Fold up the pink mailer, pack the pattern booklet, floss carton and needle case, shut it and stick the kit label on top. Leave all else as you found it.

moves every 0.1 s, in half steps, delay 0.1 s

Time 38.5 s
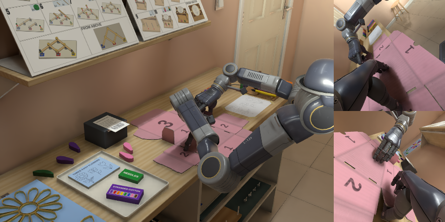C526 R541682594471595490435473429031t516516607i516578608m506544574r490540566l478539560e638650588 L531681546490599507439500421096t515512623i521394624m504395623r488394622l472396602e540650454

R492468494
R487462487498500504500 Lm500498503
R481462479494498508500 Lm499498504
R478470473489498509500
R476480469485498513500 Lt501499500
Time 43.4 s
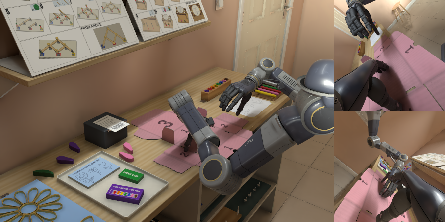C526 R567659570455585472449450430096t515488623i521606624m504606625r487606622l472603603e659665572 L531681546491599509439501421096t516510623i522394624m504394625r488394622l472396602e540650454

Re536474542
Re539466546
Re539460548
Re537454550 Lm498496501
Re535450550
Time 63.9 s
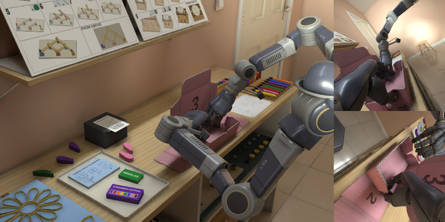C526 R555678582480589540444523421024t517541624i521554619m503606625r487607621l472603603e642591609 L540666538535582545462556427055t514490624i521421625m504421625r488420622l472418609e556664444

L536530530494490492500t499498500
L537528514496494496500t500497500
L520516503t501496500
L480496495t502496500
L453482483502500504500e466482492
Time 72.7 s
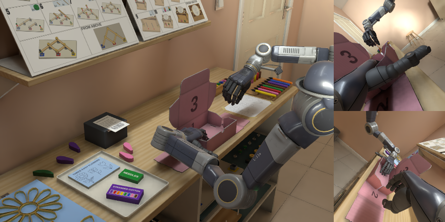C526 R575660594469593480439464429030t515524624i521569625m504569625r487570621l472572609e678619607 L533688543522590538441544432073t623476544i522390622m504386625r487389620l471394601e551661449

R506502508492502502500
R498502498
hold
hold
hold
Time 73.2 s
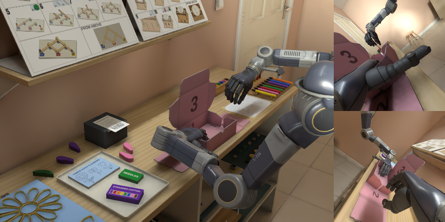C526 R576660595468592477439461431030t515524624i521569625m504569625r487570621l472572609e679620606 L533688543522590538441544432073t623476544i522390622m504386625r487389620l471394601e551661449

Rt500499500i499502500m500499500
Rt500491502i498511502m500492496r500495498l501499500
Rt500479502i497523502m501478478r501479485l503486495
Rt500470499i495529499m501478463r502472467l507470479
Rt501472497i496525496m501486460r503477454l506469461
Rm500495473r501492463l504484460
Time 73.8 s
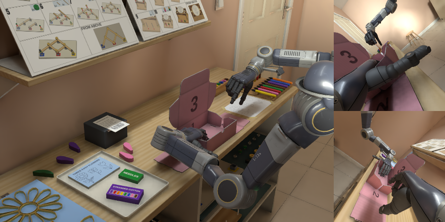C526 R576660595468592477439462431062t515496625i517600626m505545589r490541588l479542588e679620606 L533688543522590538441544432073t623476544i522390622m504386625r487389620l471394601e551661449

Rm501498490r501498482l501497475
Rm501499494l500500490
Rr500500498l500500498
Rt499505501i499496501r500501496l500500496
R500502500t499515501i499484501
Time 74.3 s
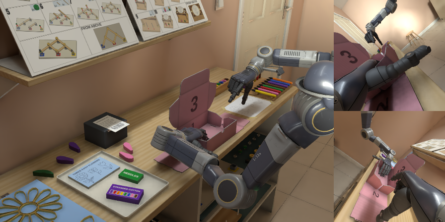C526 R576660595468592477439462431071t515489623i515605624m506544575r490540568l479539562e679620606 L533688543522590538441544432073t623476544i522390622m504386625r487389620l471394601e551661449

R500506502502500498500t500516500i500483498
R502512502t500513496i500486494
R502514504502500498500t500510490i501487483
R502516504502502498500t501512485i500492489
R502516504504502498500t502515495i501492500m500500498r500500498l500500499
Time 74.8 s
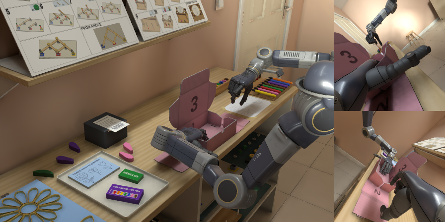C526 R576664597469593479438464431035t515511615i516579611m506544575r490540566l479539560e678621606 L533688543522590538441544432073t623476544i522390622m504386625r487389620l471394601e551661449

R502518504t500500497i500500496m499500500r500500499l500500499
R502520504502500498500t499501497i500498498
R502520504502500496500t500510493i502489493m500500498r500500498l500500498e498496502
R502518506504500496500t500500495i500501498m501500500r500500501l500500501
R502516506504502498500t500502501i500497498m501500499r499500500l501500500 L498512500
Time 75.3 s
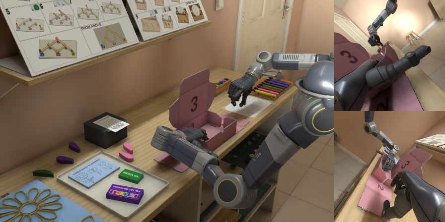C526 R577669598471594482437467430021t516522608i517571608m506544573r490540564l479539558e678621606 L533688543522590538441544432073t623476544i522390622m504386625r487389620l471395601e551661449

R502518504504502498500t500493499i499507499m500500502r500500502l500500501
R502520504
R502518506502500498500
R502518506504500496500
R502518504
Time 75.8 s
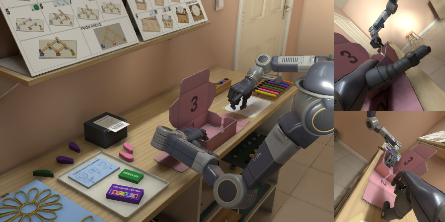C526 R578674600473595485436471429031t516516607i516578607m506544575r490540566l478539559e677623606 L533688543522590538441544432073t623476544i522390622m504386625r487389620l471395601e550661449

R502514504502502498500
R502512504502502498500
R500510502
R500508500502500498500
R500506500
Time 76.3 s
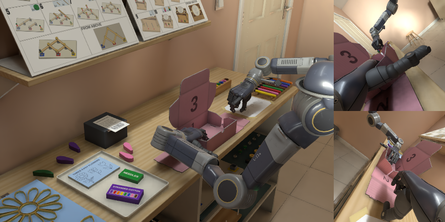C526 R578678601474596487435473429031t516515607i516578607m506544575r490540566l478539559e677624605 L533688543522590538441544432073t623476544i522390622m504386625r487389620l471395601e550661449

R500502500
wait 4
R500498498
hold
hold
R500512498e498500500
R498524498e494506500
